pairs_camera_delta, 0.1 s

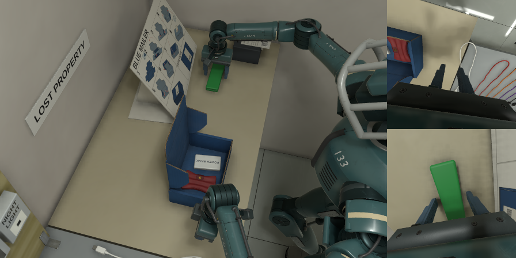R 88 -218 1567, 0 59 80, -97 -19 14, 70. L 22 267 1062, -20 54 82, -25 78 -58, 30. Base. Camera 1150, 0 -60 -80

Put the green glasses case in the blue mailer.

R: position x=+0 y=+5 z=+7 rotation rx=+0.0 ry=-0.1 rz=+0.0 | L: position x=+0 y=+0 z=+0 | base forward=+0 left=+0 turn_left=+0.0
